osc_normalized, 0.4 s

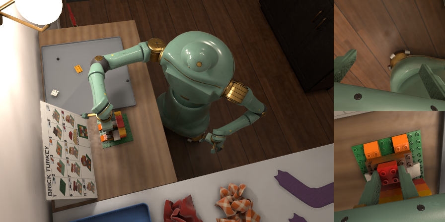R 628 -236 891, 0 0 -100, -69 -73 1, 30. L 286 292 495, 1 0 -100, -1 -100 0, 110. Base. Camera 962 141 2122, -41 -12 -90, -48 87 11

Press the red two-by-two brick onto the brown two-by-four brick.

[0.000, 0.006, -0.021, 0.000, 0.000, 0.000, 1.00, 0.000, 0.000, 0.000, 0.000, 0.000, 0.000, -1.00, 0.000, 0.000, 0.000]
